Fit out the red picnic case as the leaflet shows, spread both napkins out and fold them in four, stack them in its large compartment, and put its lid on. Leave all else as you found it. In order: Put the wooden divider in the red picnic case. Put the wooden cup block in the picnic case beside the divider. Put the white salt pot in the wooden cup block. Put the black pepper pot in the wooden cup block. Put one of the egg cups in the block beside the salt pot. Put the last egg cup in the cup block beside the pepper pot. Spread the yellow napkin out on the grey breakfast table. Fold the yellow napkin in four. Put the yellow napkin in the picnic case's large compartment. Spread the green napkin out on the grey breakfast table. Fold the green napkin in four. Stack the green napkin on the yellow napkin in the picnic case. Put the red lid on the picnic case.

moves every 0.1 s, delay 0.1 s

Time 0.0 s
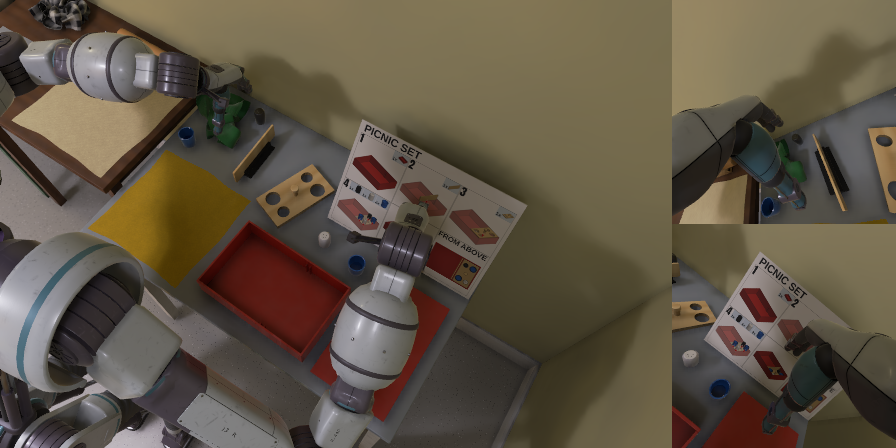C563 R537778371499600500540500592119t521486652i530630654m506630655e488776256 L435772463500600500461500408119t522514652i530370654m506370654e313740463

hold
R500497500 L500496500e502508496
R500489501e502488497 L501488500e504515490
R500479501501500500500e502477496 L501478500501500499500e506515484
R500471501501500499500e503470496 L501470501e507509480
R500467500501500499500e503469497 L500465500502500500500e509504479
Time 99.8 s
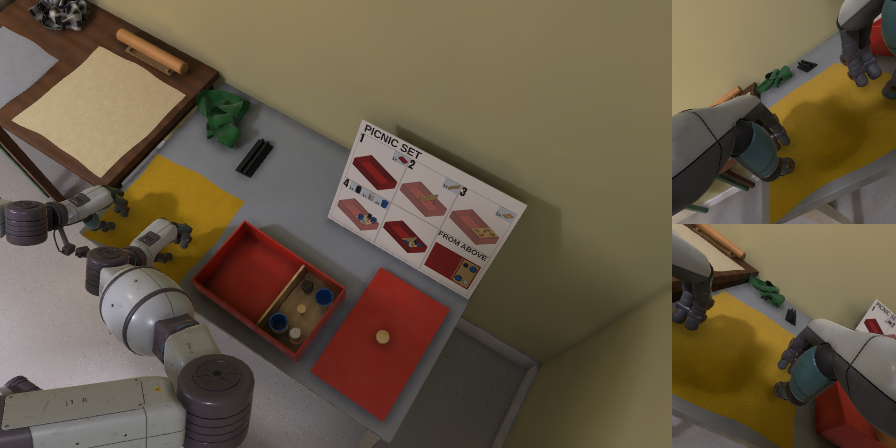C563 R398815383510599514553483583025t522535653i530580655m506581654e453719277 L356818408509599514447517417024t522464653i530420654m506420655e222758395

Le507476523
L499501499e508477522
L499501500e509476522
Le510476521
Le511476520
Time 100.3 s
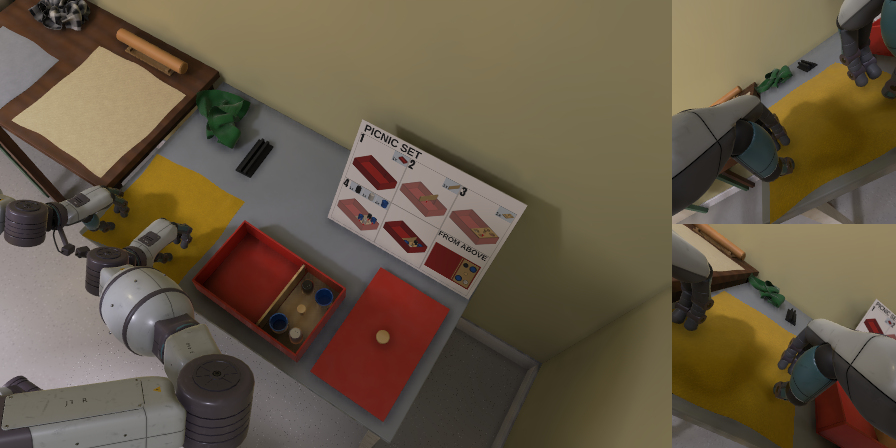C563 R398815383510598514553483583025t522535653i530580655m506581654e453719277 L356818408510598514447517417023t522463653i530420654m506420655e226746406

Le512476519
L500501500e513475518
L500501500499500501500t499502500e514475517
Le514477516
L499501500t499502501e510484511
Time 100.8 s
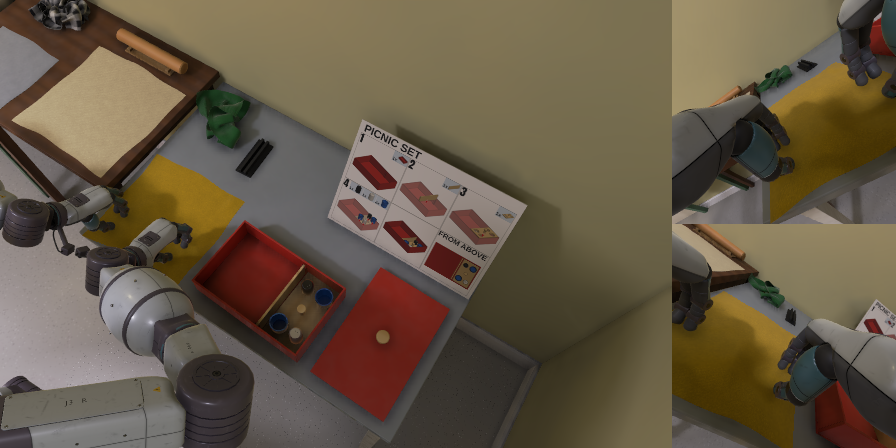C563 R398814383510598514553483583025t522535653i530580655m506581654e453719277 L356818408509599514447517417023t522463653i530420654m506420655e232734415

L499501500t499502501
hold
Lt498503501
Lt498504501
hold
R500501500 Lt498505500
R500505500 L500502500
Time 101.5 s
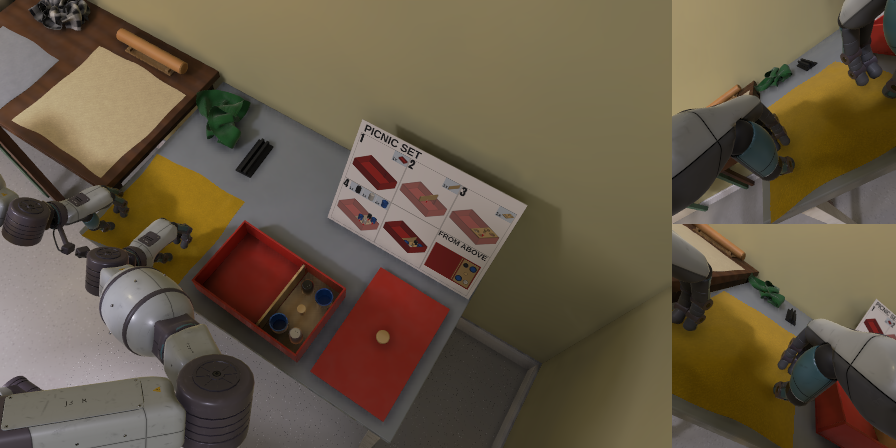C563 R398815383510598514553483583025t522535653i530580655m506581654e453719276 L356818408509599513447516417023t522463653i530420654m506420655e234732416

R499510500 L500503500501500500500
R499513500e498505503
R499512500 L499503500t498505501
R500507501
hold
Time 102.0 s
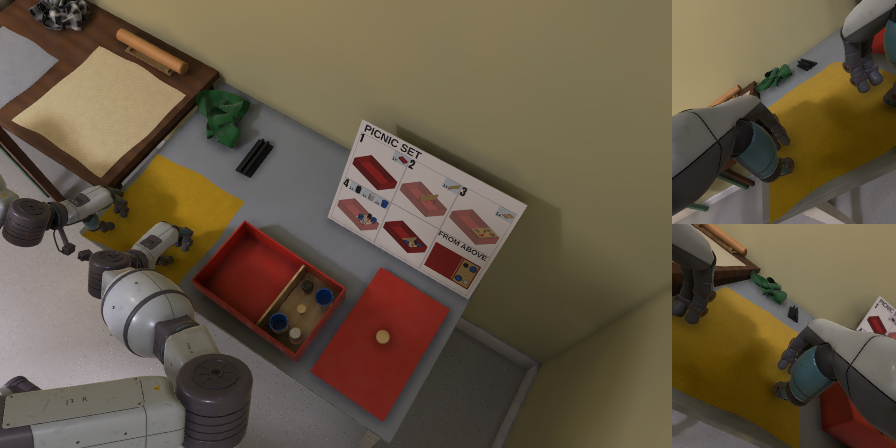C563 R398819383510598514553483583025t521535653i530580655m506581654e452721277 L356818408509599514447517417023t521463653i530420654m506420655e234732416

hold
R497503494 L497503494
R494503487 L494503488
R491502481 L492503483t498507502
R490501479e501502490 L491502482e496505497
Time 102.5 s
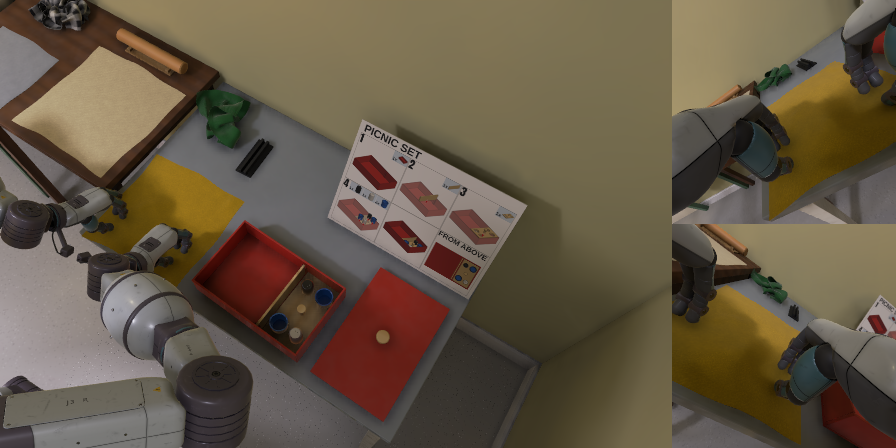C563 R397819380509599514553483583020t522540652i530580655m506581654e453722275 L355818405509599514447517417021t520461652i530420654m506420655e233733415

R490501480t499494502e501501491 L491502482t500510502e497504497
R491501483t499493502e501501493 L492502484e497504497
R495499489t499493502 L496500489t501510502e498503498
R498495495t499493501 L498496495e499500500
R500486499t499493501 L500487499e498495502
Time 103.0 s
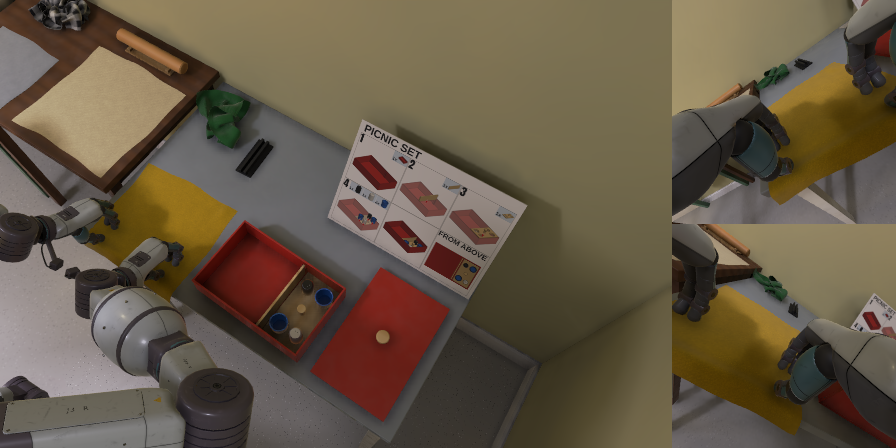C563 R393819372510598515553483583024t522536654i530580655m506581654e453722272 L352818398509599514447517417025t520465654i530420654m506420655e232734414

R500479501t500499500 L501480500t501503500e497492504
R500482500t500503499 L501482500t501495499
Lt501493498
hold
Rt500501500
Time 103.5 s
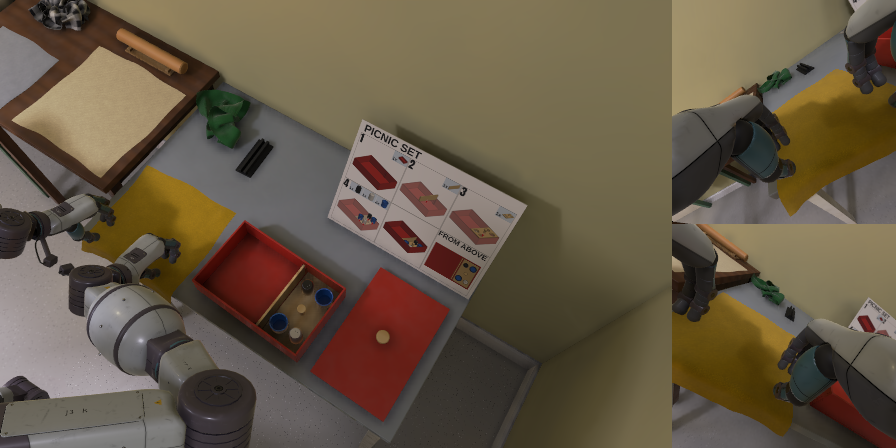C563 R393813372510598514553483583025t521535653i530580655m506581654e454719271 L352812398509599514447517417026t522466654i530420654m506420655e231732415

hold
hold
hold
R499501500
hold
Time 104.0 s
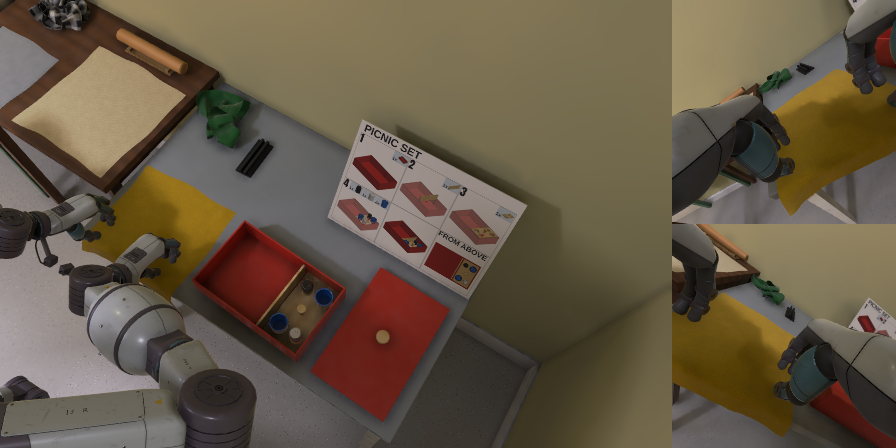C563 R393813372510598514553483583025t521535653i530580655m506581654e454719271 L352812398509599514447517417024t522464653i530420654m506420655e231732415

hold
hold
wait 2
R498499493504500498500t500499500i500501500m500501500 L495499496504500497500t499502500i500498500m500497500
R495497486508500495500t500496500i500505500m500504500 L490497490508500495500t499506500i500494500m500494500
R492496477512500492500t500492500i500508500m500507500 L484495482512500492500t500509500i500491500m500491499
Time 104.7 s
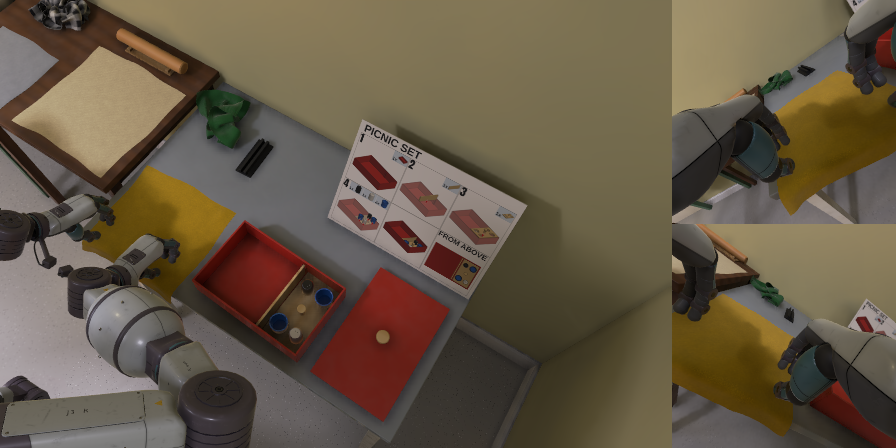C563 R392812370512597519552477582027t521534653i530581655m506582654e454721268 L350812397512597519448523418028t521466653i530418654m506418655e229734414

R491494473515500490500t500490500i500510500m500510500e495516480 L481492479515500490500t500511500i500489500m500489500e486514489
R490493470516500489500t500489500i500511500m500511500e494518480 L478493478516500489500t500510500i500490500m500490500e486516487
R489493470517500489500e493519481 L479493478517500489500e488517486
R490495470517500489500e492521483 L479494478517500489500e490520485
R491494472517500489500e491520485 L480494479516500489500e492519485
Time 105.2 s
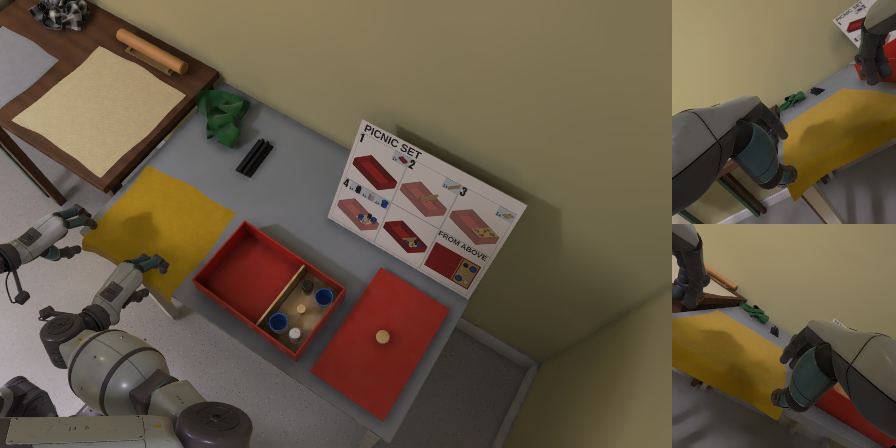C563 R388808357528585544546448572053t521522653i530595655m505595655e451729259 L341807387528585544454552428054t521479653i530405654m506405655e223741408

R492496476514501491500e492517489 L483496482514500491500e494516487
R494496482510501493500 L488497487510500493500e497511490
R497498491506500496500 L494498493506500496500
R499501497
hold
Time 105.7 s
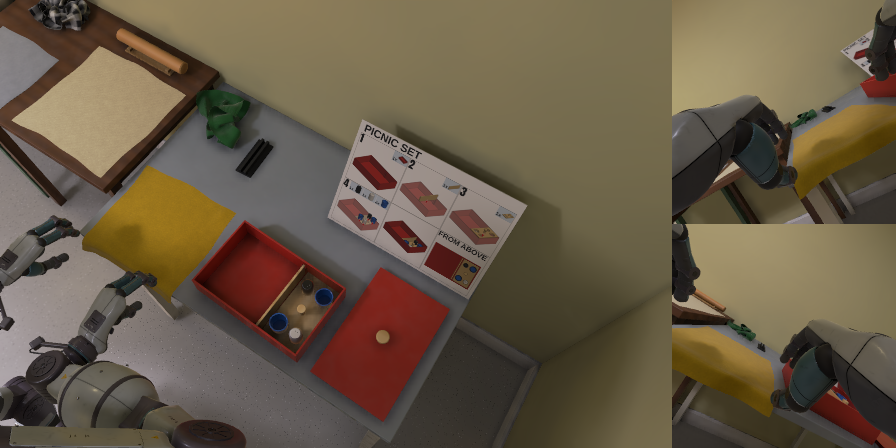C563 R386806350536574557540433563054t521521653i530595655m505595655e449735255 L336805382537574556460567438054t521479653i530405654m506405655e221746404

hold
hold
R499507499503500498500t501503500i500498500 L499507499503500498500m500499500
R499514498507500496500t500502500m500498500e490518496 L499516499507500495500
R499524498511500493500e482531491 L499527498511499493500
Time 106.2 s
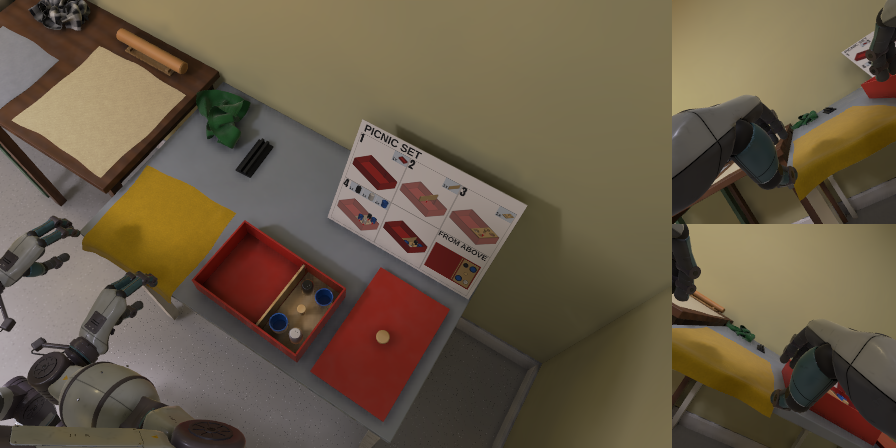C563 R386809350538571559538429560051t521523653i530594655m505595654e447738255 L336808382538571559462571440055t521479653i530405654m506404655e221748402

R500528498515500491500e477537489 L500530498514499491500e507528479
R500533497516500489500e473539491 L500533498516500490500e500534469
R499532497516500489500e471538492 L499534498516500489500e495536463
R499529499515500490500e471536493 L499532499515500490500e497534464
R501524502513500492500e473531493 L501526501513500491500e501528470
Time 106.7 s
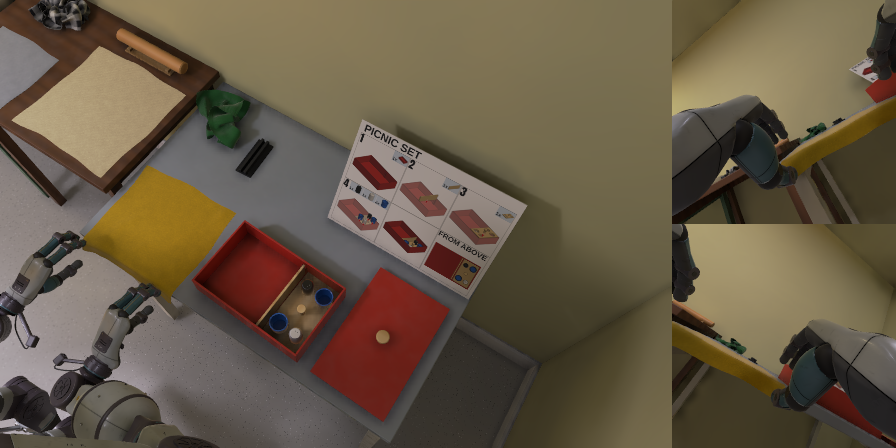C563 R386822350548546575525411539050t521523653i530593655m506593654e434756250 L337822382548546575475589461055t521479653i530405654m506404655e222764388

R506517508508500495500e481521494 L506518508509500494500e504516483
R510509515504500497500e491509499 L511510515e507505496
R513504520 L513504520e508498504
R513502521 L513502521
R513501519 L513501520
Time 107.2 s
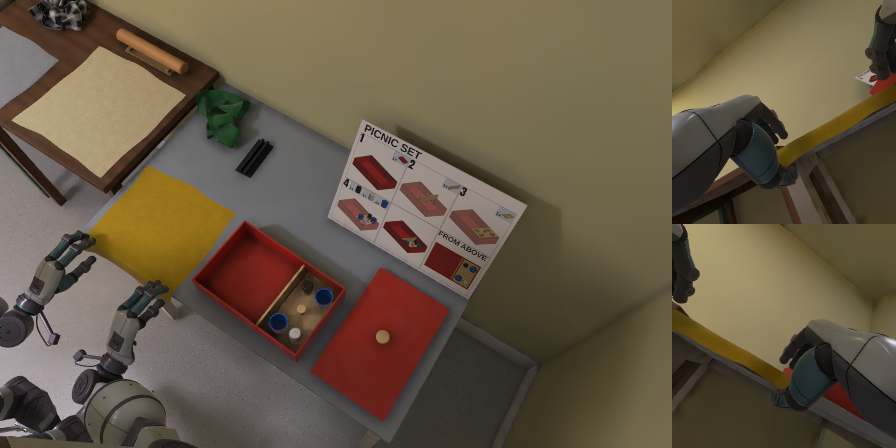C563 R391826357550537578520407531050t521523653i530593655m506593654e429761251 L341827389550537578480593468055t521479653i530405654m506404655e226768385

R511500517 L512500517
R508499511 L507500510
hold
R500500500
hold
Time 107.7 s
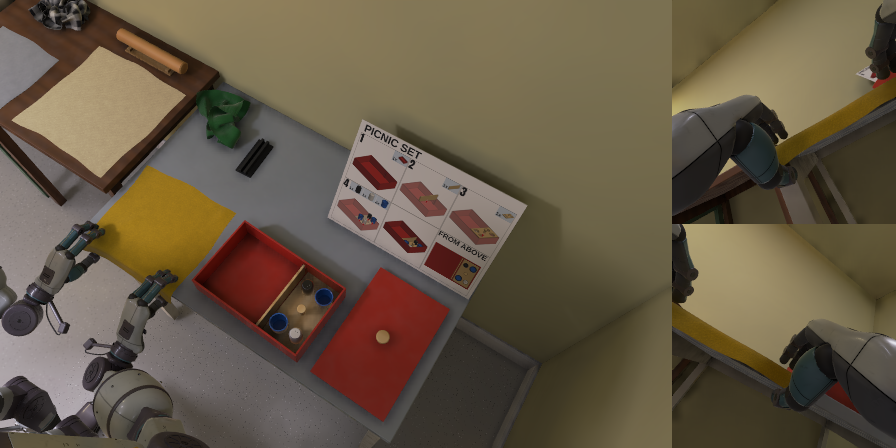C563 R394826362550537578520407531050t521523653i530593655m506593654e430761253 L344827394550538578480593468055t521479653i530405654m506404655e227768386

hold
R500497500t500503500i500495500m500496500 L501497500t500497500i500503500m500504500
R500495499t500505500i500494500m500495500 L501494500t500495500i500505500m500505500
R498497497i500494500m500495500 L499493499m500505500
R496500494t500500499i500494500m500495500 L497495497t500496500i500504500m500505500
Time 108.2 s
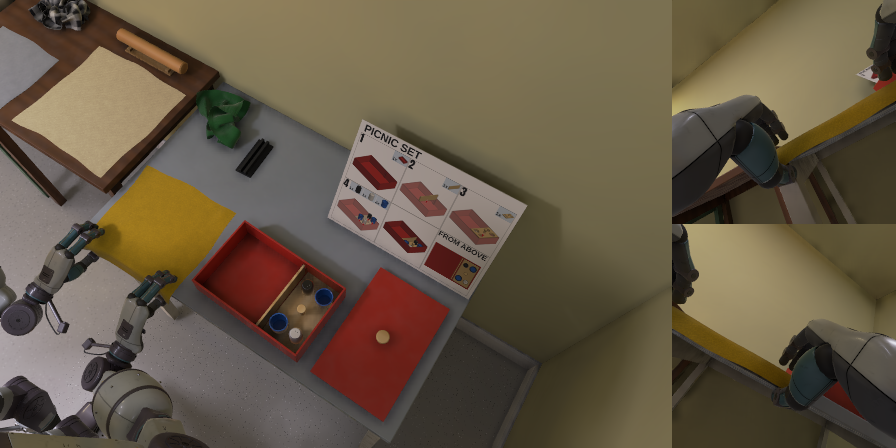C563 R394825362550537578520407532044t521524654i530588655m506589654e430760252 L344825394550538578480593468047t521476653i530409654m506408655e226767386

R495501492i500494500m500495500 L496498494t500497500i500504500m500505500
R495500492t500499500i500494500m500495500 L496499493t500501500i500504500m500505500e499499501
R496500493i500493499m500495500 L495499493i500504500m500505500
R496499495i500493499m500495500e501499500 L496499494i500504500m500505500
R497497497i500494500m500495500e502498501 L496499494i500504500m500505500
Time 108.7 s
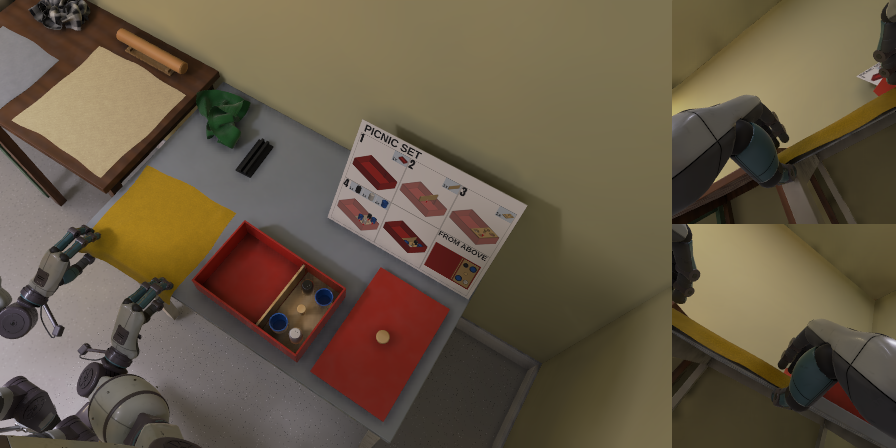C563 R392826358550537578520407532036t521524653i530578654m506581655e430761250 L342824391550538578480593468041t521476653i530415654m506416655e226767386

R498496498i500496500m500495500 L497497495i500504500m500505500
R499496498i500496500m500495500 L497496496i500504500m500505500
R500496498i500495500m500495500 L497496496i500504500m500505500
R499495499m500495500 L498496497i500504500m500505500
R499495500i500495500m500495500 L498495498i500504500m500505500
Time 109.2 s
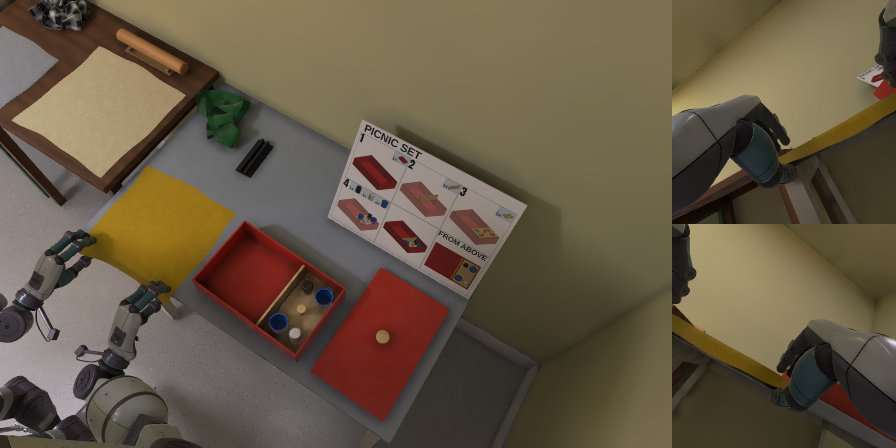C563 R391823357550537578520407532028t521524654i530571655m506574655e431760250 L341823389550538578480593468034t521476653i530421654m506424655e224767386

R499496500i500495500m500495500 L499494498i500504500m500505500
R500496499i500495500m500495500 L499495499i500504500m500505500
R500496499i500494500m500495500 L500495499i500505500m500505500
R500496499i500494500m500494500 L500495499i500505500m500506500
R500496500i500495499m500494500 L500495499i500505500m500506500
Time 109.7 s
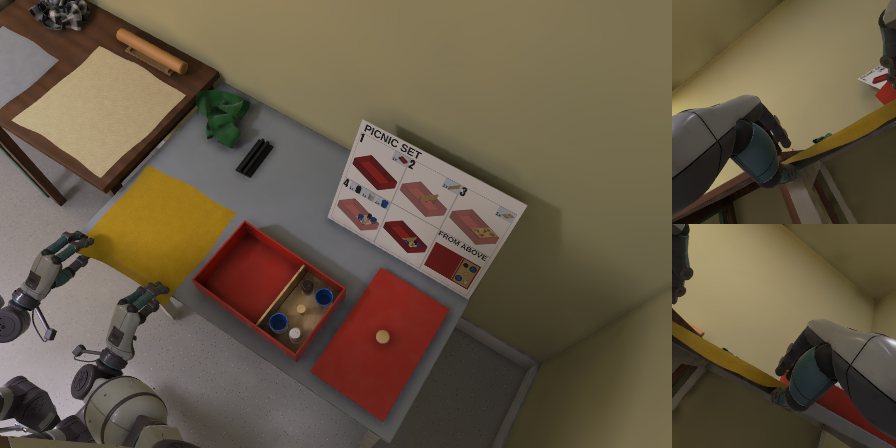C563 R391821357550537578520407532021t521524654i530564655m506566655e432759249 L340820388550538578480593468027t521476653i530427655m506431655e223766386

R500496500t500505500i500497499m500497500 L499495499i500505500m500506500
Rt501514498i500495498m500498498 L499498499i500505500m500506500
Rt500507500i500502501m500498500 L499501499i500505500
Rt500507500m500498500 Li500505500
R500499500499500501500t500505501 L500500500i500506499
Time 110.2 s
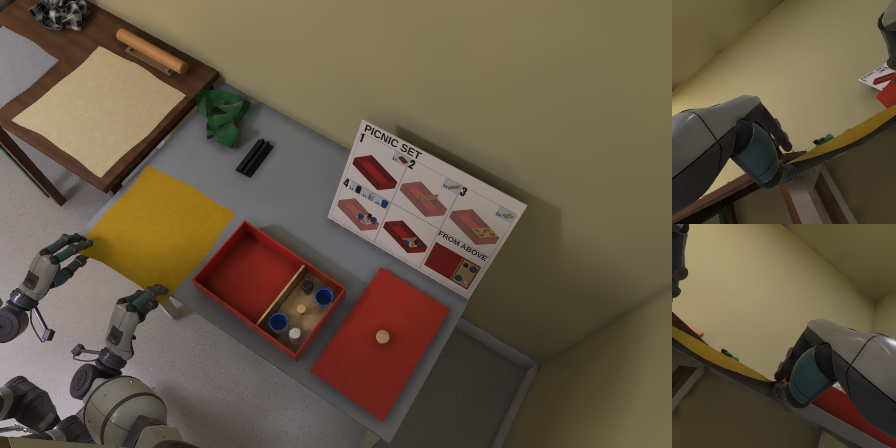C563 R391820357550537578520407532006t522533653i530557653m506561655e432758249 L340819388550538578480593468019t521476653i530435655m506439655e222766386

R501493501496500503500t500508500 L501494501497501502500t500494500i500503499m500501499
R502486503493500505500t500508500 L502487503492501505500t501486499i500504498m500503498e492487511
R503479505489499508500t500508500 L503479506488501508500t500493500i500500501m500500499e488480516
R503475505486499510500t500507500 L504475507484501509500t500494500i500501500m500499500e486477518
R504472506484499512500t500508499e523468491 L505471508483501510500t500495500e485475518
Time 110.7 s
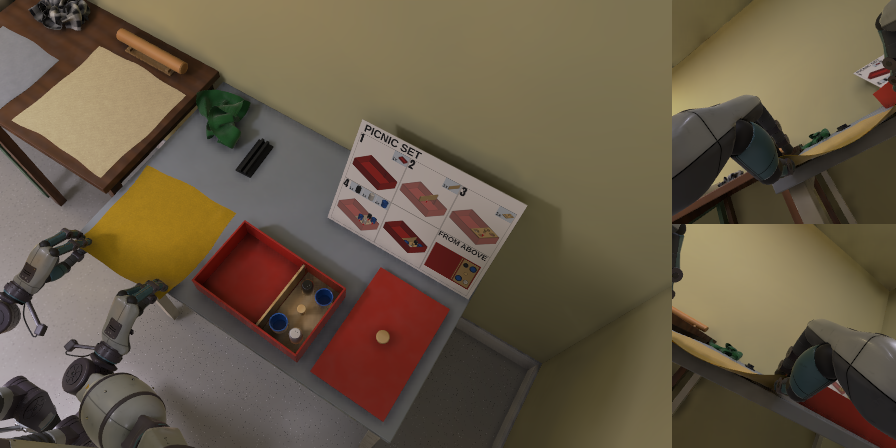C563 R392814358545553572529415544000t522542654i530561654m506560654e438751245 L341813389546553571472585455008t521467653i530438654m506440654e218759392

R504471506484499512500e522468493 L505471507483501510500t500493500i500501500e487475518
R505471507484499512500t501515496i500492497m501496498e520467493 L505471507483501510500t500493500e489474517
R504473505484499512500t502525491i499485494m501493496e518469494 L504472507483501510500t500494500e491475517
R503471505484498512500t504533487i498480491m501490495 L504471506483501510500t500494501e494474518
R502471504483498512500 L504472505483502510500t500494500e497475518
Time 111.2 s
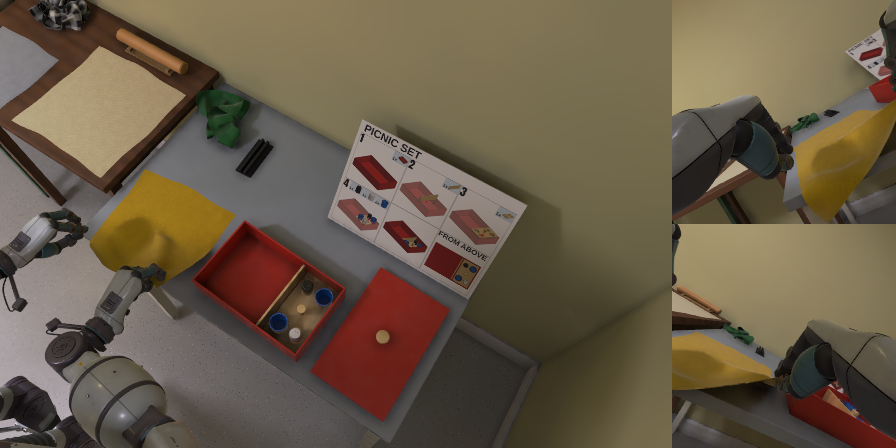C563 R393801360530579554543438566000t520546653i530559654m506560654e448735243 L343800392536579550458562433000t522458653i530439654m506439654e213746400

R503466504483499512500 L503466505483501510500t500494500i500497500m500496500e499473519
R502462503484500512500 L502462504482501511500t500493499e502472520
R500458501484500512500t505529488 L501457502482500511500t500494500m500497501e505470521
R499458498483500512500 L500457499483500511500t500493497i500504498m500501499e508470521
R499455498483500512500 L500456498483500510500t502484494i499512495m500506498e510469520
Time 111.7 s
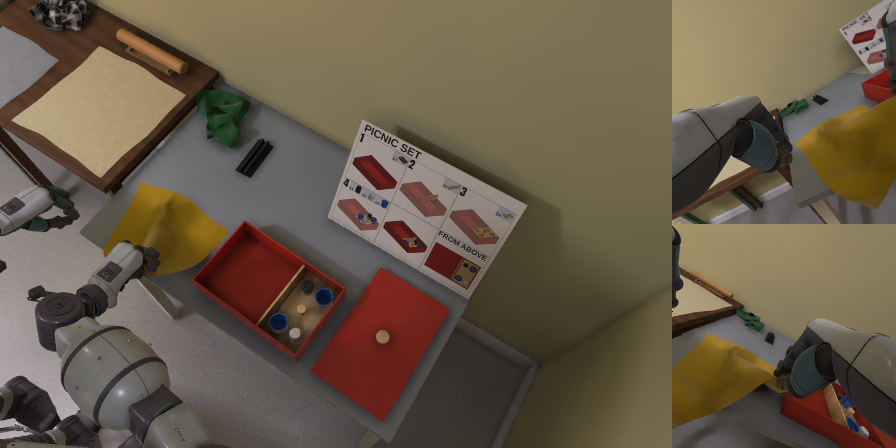C563 R392783360512595529552469580000t520547653i532559654m506559654e456719244 L343781392522595523449531420000t522451653i530435655m506436654e214733410

R499457497483500512500 L499458497482500511500t501489496i500509497m500504498e511470519
R499457497483500512500 L498458498482500511500t501498499i500503499m500500501e513470519
R499457498483500512500 L498457498483500511500t500501500i500502500m500498501e514470518
R500458498483500512500m501491495 L498458499483500511500e515471516
R500457498483500512500 L499457499482500511500i500502499e516472514
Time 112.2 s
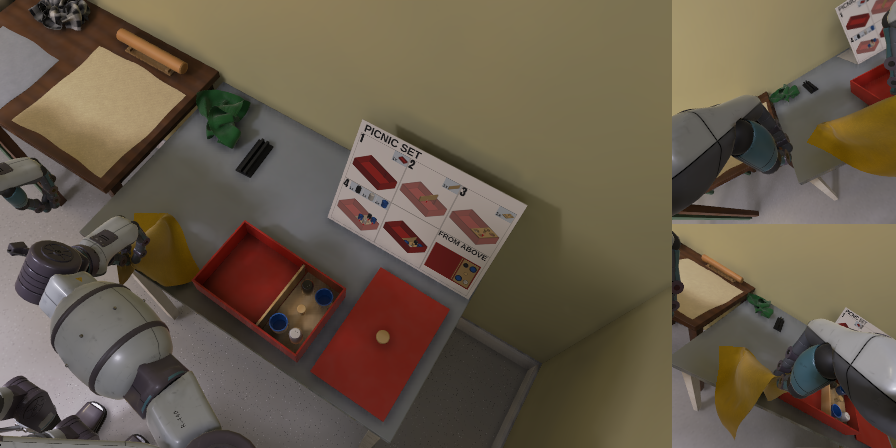C563 R391761357493600502554503584000t520548653i532559654m506560654e460702249 L342760389505600494446498416000t521451653i530436655m506438654e220718419

R499458498483500512500 L500458499482500511500e517474513
R499459498484500512500 L500460499483500511500e517477512
R500466499486500510500 L500466499486500509500e515481509
R500475500489501507500 L500475499489500507500
R500487500494501504500 L500487500t501497500
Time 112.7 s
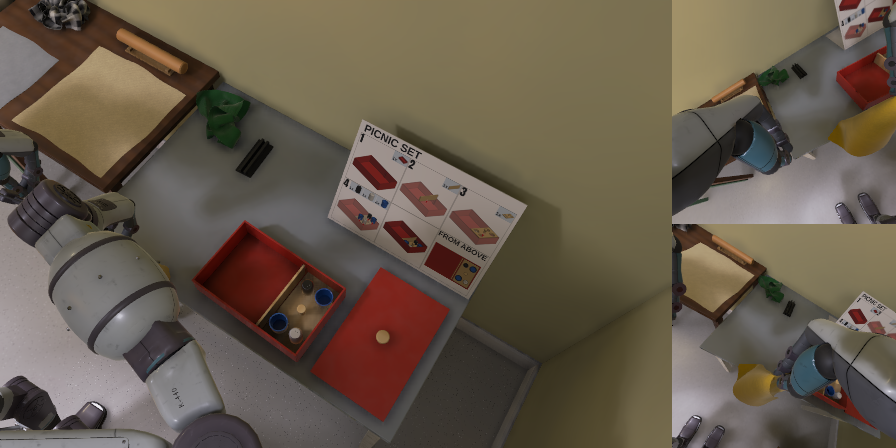C563 R389743355476594478551532580000t520548653i532559654m505560654e462691255 L341742387490594469448468420000t521452653i530436654m506437654e227707424

hold
hold
L500499500500499500500t501498499
L500500500
hold
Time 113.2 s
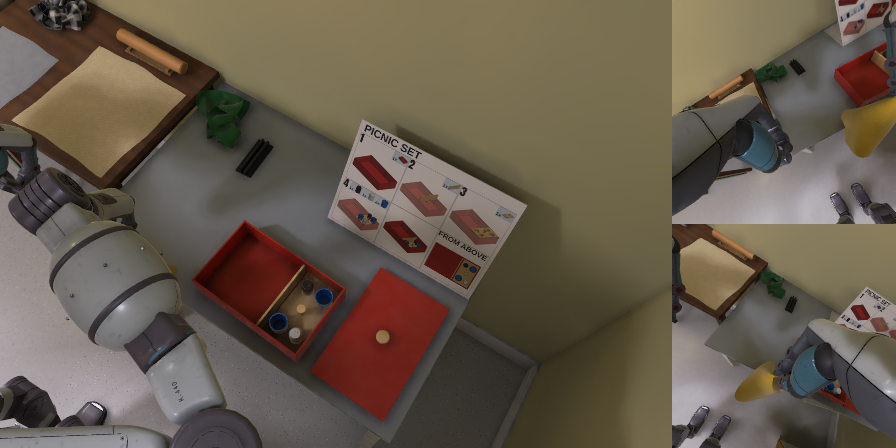C563 R389742355474594476551534579000t520548653i532559654m505560654e462691256 L341740386489594467449466421000t521451653i530436654m506437654e227707424

hold
hold
R501500501
L500501500
hold
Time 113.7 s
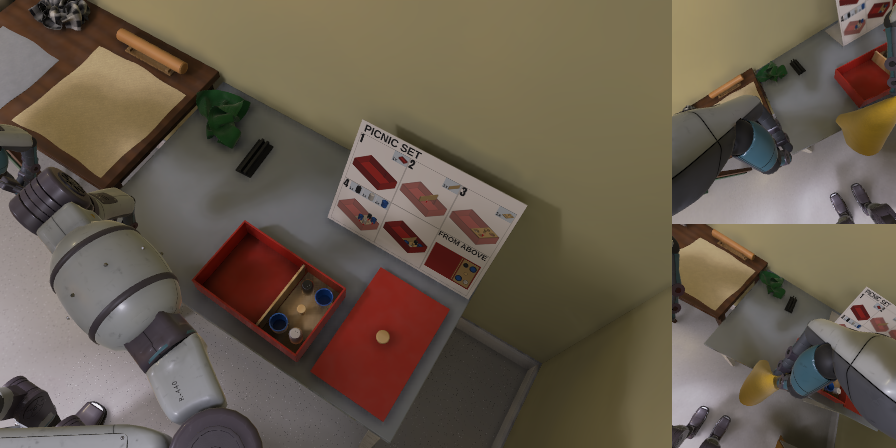C563 R390742355474594476551534579000t520548653i532559654m505560654e462691256 L341741386489594467449466421000t521451653i530436654m506437654e227707424

hold
hold
hold
hold
hold
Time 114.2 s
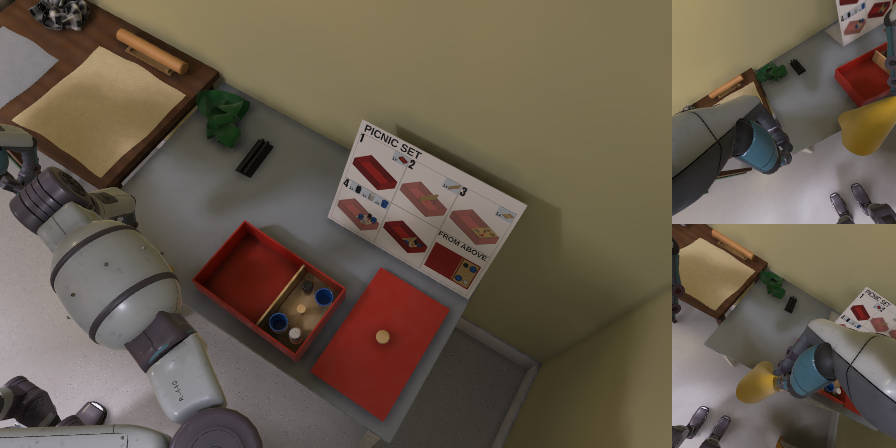C563 R390742355474594476551534579000t520548653i532559654m505560654e462691256 L341741387489594467449466421000t521451653i530436654m506437654e227707424

hold
hold
hold
hold
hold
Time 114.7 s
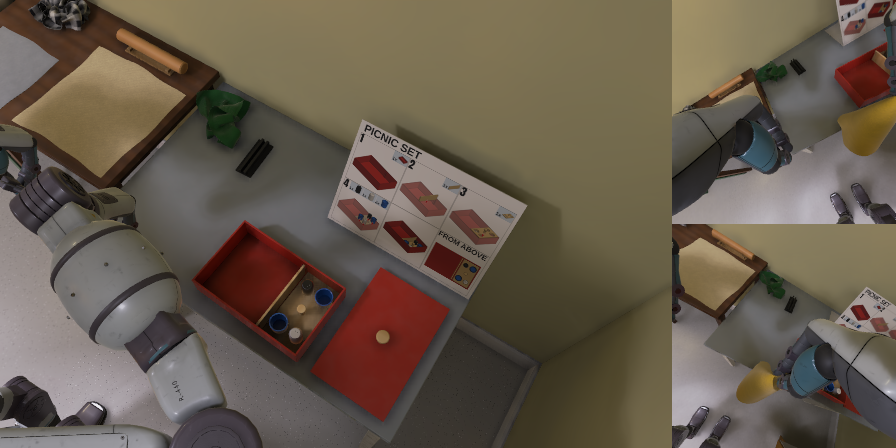C563 R390742355474594476551534579000t520548653i532559654m505560654e462691256 L341741387489594467449466421000t521451653i530436654m506437654e227707424

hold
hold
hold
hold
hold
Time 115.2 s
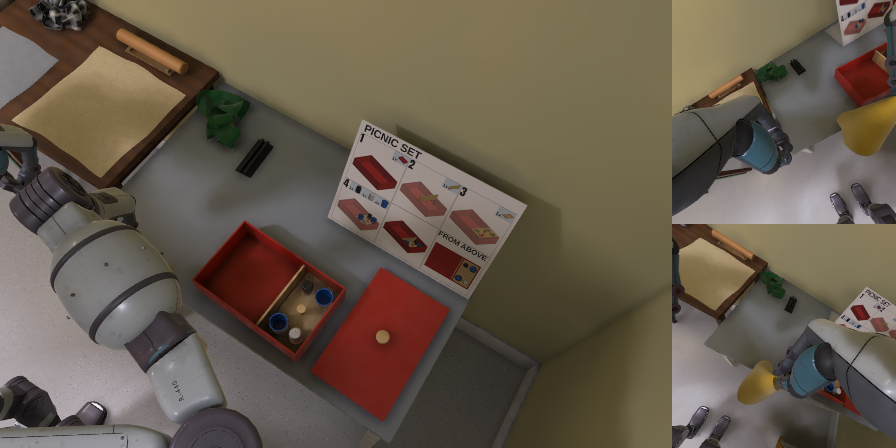C563 R390742355474594476551534579000t520548653i532559654m505560654e462691256 L341741387489594467449466421000t521451653i530436654m506437654e227707424

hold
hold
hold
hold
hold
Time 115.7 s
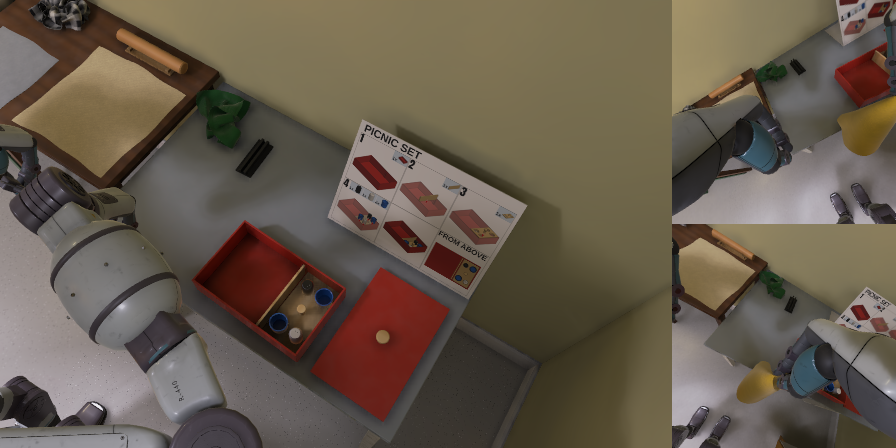C563 R390742355474594476551534579000t520548653i532559654m505560654e462691256 L341741387489594467449466421000t521451653i530436654m506437654e227707424

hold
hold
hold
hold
R501493505500497498500 L499502503500498497500
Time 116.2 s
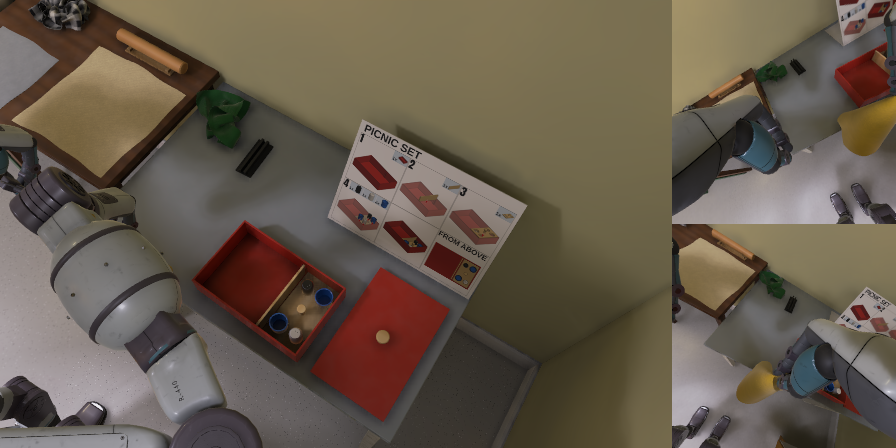C563 R390742355474594476551534579000t520548653i532559654m505560654e462691256 L341741387489594467449466421000t521451653i530436654m506437654e227707424

R502485510500493495500 L497504505499496493500t501503500i500497500m500494500
R502476517500489492500 L494507508499493488500t500512501i500486501m500487501
R501472521500487489500 L492509511499491484500t500518501i500481501m500480501
R501469524500486488500 L492510511500490483500t500516501i500484500m500486500
R502470524500485488500 L492511511500490483500t500510500i500489500m500489500
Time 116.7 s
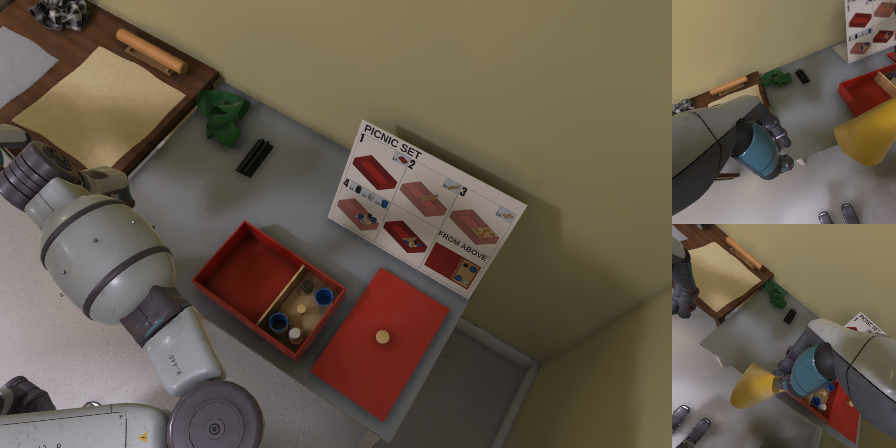C563 R391731363492596474540527588000t520548653i532559654m505559654e462686268 L339744391512593466453475415027t521466654i530419655m506419655e211710418

R504474525500485488500 L494511509499490483500
R505478526501485488500e496483529 L496511510499490482500i500497500m500496500
R504482527501485489500e495484527 L498512510499490482500
R503486527501485489500 L499513512500489482500
R502490528501485488500 L502514513500489482500
